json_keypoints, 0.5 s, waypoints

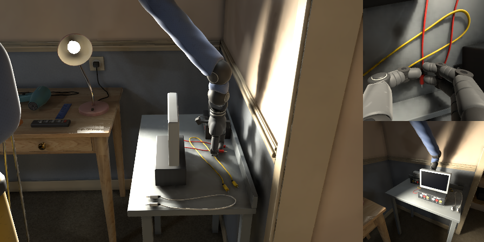R -300 -942 7, 6 -12 -99, 42 -90 13, 3, tips 0 -16 159, 15 7 160, -15 11 160. Base. Camera -954 124 787, 55 -70 -46, -79 -62 0
{"arm": {"points": [-306.8, -928.0, 126.2, -304.6, -932.0, 5.8, -295.1, -952.2, 8.7], "thumb": [0.0, -16.2, 158.5], "index": [15.2, 6.9, 159.8], "middle": [-15.2, 10.9, 160.3]}, "base": [0.0, 0.0, 0.000]}

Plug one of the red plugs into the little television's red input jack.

{"arm": {"points": [-306.9, -928.2, 158.1, -304.2, -933.4, 37.8, -295.6, -951.8, 40.5], "thumb": [0.0, -9.8, 155.8], "index": [15.2, 2.9, 158.7], "middle": [-15.2, 5.9, 158.3]}, "base": [0.1, 0.0, 0.000]}
